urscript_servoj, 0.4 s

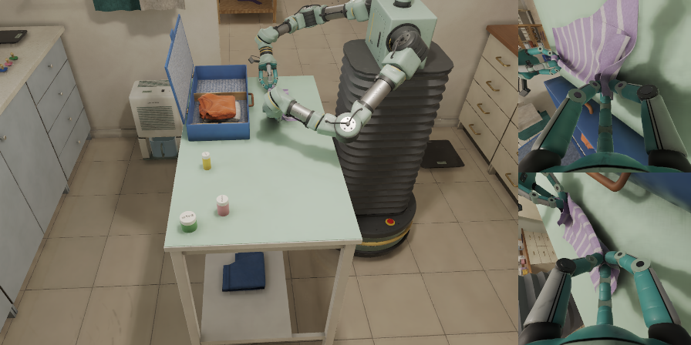R joints 63 42 -75 82 138 -71 130, 524 -113 882, -7 76 -64, 1 -64 -77, 5, tips 0 -11 146, 11 3 146, -7 5 147. L joints 47 35 -44 88 119 -91 -1, 526 104 882, -1 -72 -70, -46 62 -63, 2, tips 0 15 146, 6 0 149, -6 -1 147. Torso joints 378. Base. Camera 650 1597 1855, -3 -75 -66, -100 5 -1
servoj([1.0979, 0.7408, -1.3109, 1.4372, 2.4068, -1.2388, 2.2694]) # right
rq_move(246) # right
set_thumb([0.000, -0.011, 0.146]) # right
set_index([0.011, 0.003, 0.146]) # right
set_middle([-0.007, 0.005, 0.147]) # right
servoj([0.8121, 0.6067, -0.7659, 1.5314, 2.0734, -1.5968, -0.0256]) # left
rq_move(251) # left
set_thumb([0.000, 0.015, 0.146]) # left
set_index([0.006, 0.000, 0.149]) # left
set_middle([-0.006, -0.001, 0.147]) # left
set_torso([0.378])
set_base([0.000, 0.000, 0.0000])

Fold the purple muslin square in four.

servoj([1.1032, 0.7382, -1.3146, 1.4308, 2.4016, -1.2419, 2.2732]) # right
rq_move(255) # right
set_thumb([0.000, -0.004, 0.143]) # right
set_index([0.000, 0.000, 0.141]) # right
set_middle([0.003, -0.002, 0.140]) # right
servoj([0.8181, 0.6034, -0.7703, 1.5217, 2.0661, -1.5971, -0.0172]) # left
rq_move(250) # left
set_thumb([0.000, 0.010, 0.143]) # left
set_index([-0.009, 0.006, 0.140]) # left
set_middle([0.007, 0.004, 0.141]) # left
